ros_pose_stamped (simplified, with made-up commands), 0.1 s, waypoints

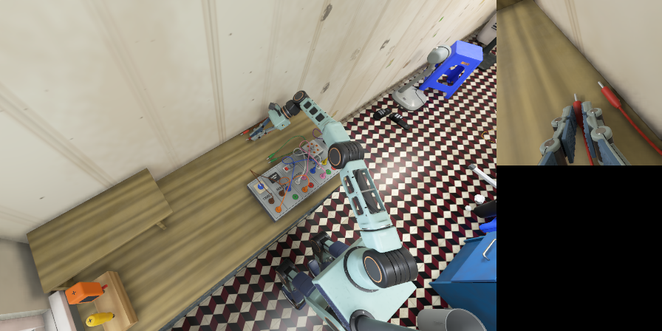R 746 -47 26, 23 73 -64, 96 -29 1, 11. Base. Camera 248 396 952, 36 -30 -88, -58 -81 4
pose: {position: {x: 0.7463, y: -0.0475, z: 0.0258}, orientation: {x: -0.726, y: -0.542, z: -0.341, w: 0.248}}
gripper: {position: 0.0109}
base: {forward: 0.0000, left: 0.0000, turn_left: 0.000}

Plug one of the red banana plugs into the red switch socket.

pose: {position: {x: 0.6934, y: -0.0528, z: 0.0941}, orientation: {x: -0.639, y: -0.664, z: -0.344, w: 0.183}}
gripper: {position: 0.0000}
base: {forward: 0.0000, left: -0.0008, turn_left: 0.000}
